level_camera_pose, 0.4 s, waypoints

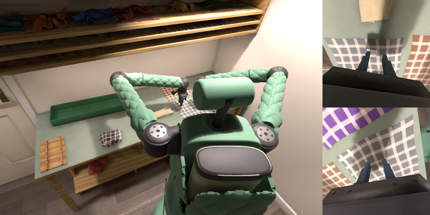R 358 989 1169, 0 100 0, 20 0 -98, 34. L 207 985 1134, -1 100 0, -20 0 98, 34. Base. Camera 1045, 3 68 74, 100 -4 0
R590747542500600500520500402034 L552746533499600500480500598034 B500500500

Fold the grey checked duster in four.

R591750543499600500542500409034 L561749529499600500458500591034
